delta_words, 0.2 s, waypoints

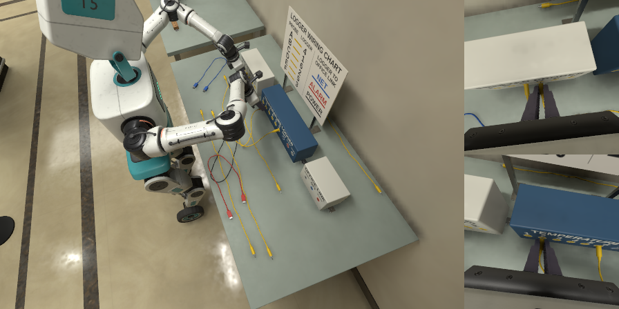R 94 912 761, 45 88 16, 34 0 -94, 11. L 15 913 977, 35 93 13, 33 1 -94, 11. Base. Camera 973, -6 88 47, 100 7 0

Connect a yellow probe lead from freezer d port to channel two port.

R right 16 away 5 tipaway 1 tipright 2 close 11 L right 16 away 5 tipaway 1 tipright 2 close 11 B500500500
